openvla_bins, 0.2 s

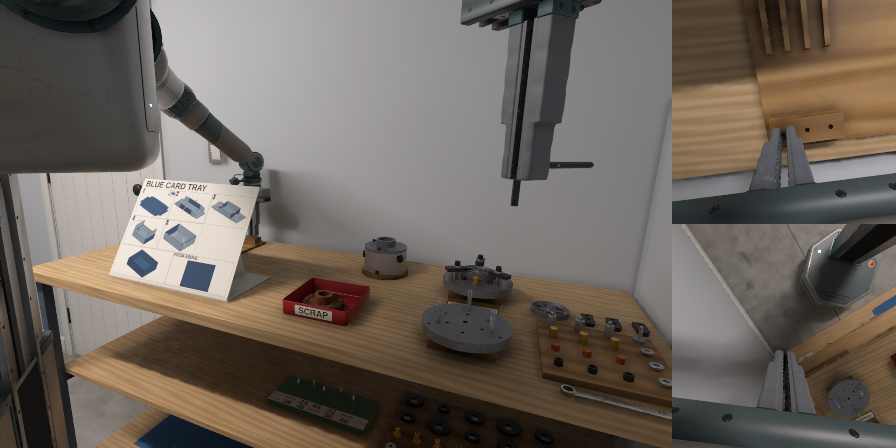R 155 -48 316, -1 98 21, -42 -20 89, 4. L -305 31 1427, -1 98 21, -91 -10 40, 9. Base. Camera 390, 1 -98 -21

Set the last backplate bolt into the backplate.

128 128 128 128 128 128 0 128 122 127 128 128 128 1 128 128 128
